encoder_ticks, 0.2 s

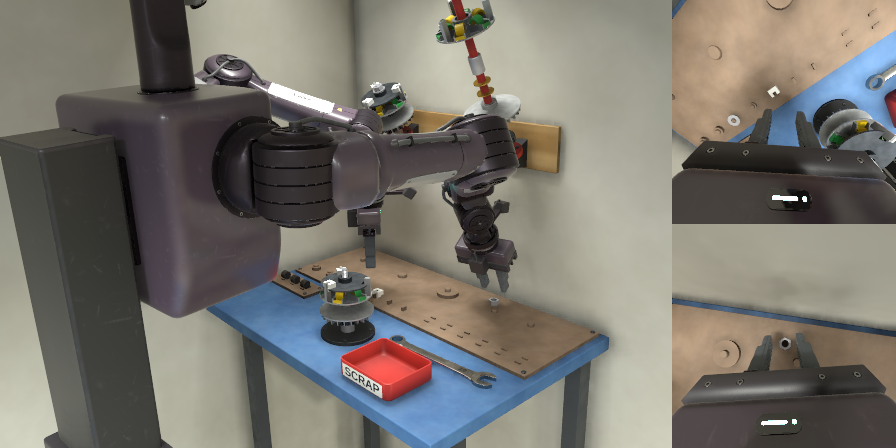R joints 88 14 -117 57 -44 -6 -49, 709 -101 905, 46 5 -88, 11 -99 0, 33. L joints 103 17 -121 78 -65 18 -77, 558 111 958, 0 0 -100, -74 -67 0, 34. Torso joints 790. Base. Camera -411 -786 1472, 66 68 -31, 70 -71 -5
3048,2203,722,2695,1542,1981,1494,33,3222,2246,666,2932,1304,2248,1173,34,790,0,0,2048

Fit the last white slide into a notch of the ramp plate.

3048,2203,721,2693,1542,1982,1493,33,3166,2233,701,2853,1279,2226,1366,34,790,0,0,2048
